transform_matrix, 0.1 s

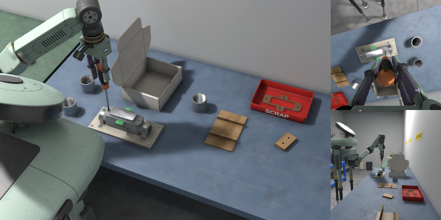R 572 73 239, -1 -1 -100, 24 97 -1, 31. Base. Camera -342 -640 1249, 61 32 -72, 43 -90 -5
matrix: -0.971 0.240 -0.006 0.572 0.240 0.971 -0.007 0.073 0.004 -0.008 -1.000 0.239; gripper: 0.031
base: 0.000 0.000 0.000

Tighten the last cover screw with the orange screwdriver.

matrix: -0.989 -0.150 -0.005 0.571 -0.150 0.989 0.000 0.074 0.005 0.000 -1.000 0.241; gripper: 0.000
